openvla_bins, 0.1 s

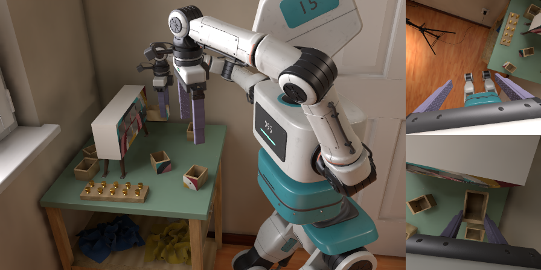R -161 -103 1675, 4 87 50, 12 -50 86, 57. L -27 -24 990, 3 87 50, -27 -47 84, 128. Base. Camera 1630, -4 -87 -49

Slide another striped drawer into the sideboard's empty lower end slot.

125 128 128 128 128 128 94 128 128 128 128 128 128 255 128 128 128
